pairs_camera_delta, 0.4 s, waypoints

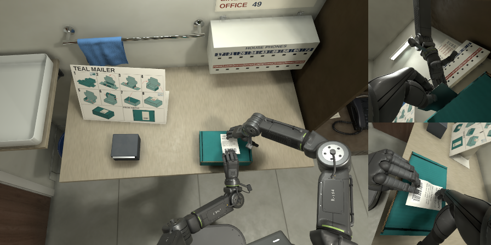R 263 91 1209, 40 54 74, -79 -22 58, 81, tips 12 -31 89, 18 110 89, 4 108 91, -11 112 87, -26 105 69. L 210 132 1191, -5 -71 70, 3 70 72, 0, tips 13 -32 104, 18 -43 105, 3 -44 105, -10 -41 102, -23 -40 91. Base. Camera 2052, -1 -39 -92

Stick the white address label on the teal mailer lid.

R: position x=+2 y=+3 z=+4 rotation rx=-1.1 ry=+1.2 rz=-0.6 thumb thumb_x=+1 thumb_y=-1 thumb_z=-1 index index_x=+0 index_y=+0 index_z=+0 middle middle_x=+0 middle_y=+6 middle_z=-1 ring ring_x=+0 ring_y=+0 ring_z=+0 little little_x=+0 little_y=+0 little_z=+0 | L: position x=+0 y=+0 z=+0 rotation rx=-0.1 ry=+0.0 rz=+0.0 grip=+7 thumb thumb_x=+0 thumb_y=+5 thumb_z=+0 index index_x=+0 index_y=-6 index_z=+0 middle middle_x=+0 middle_y=-6 middle_z=+0 ring ring_x=+0 ring_y=-6 ring_z=+0 little little_x=+0 little_y=-6 little_z=+0
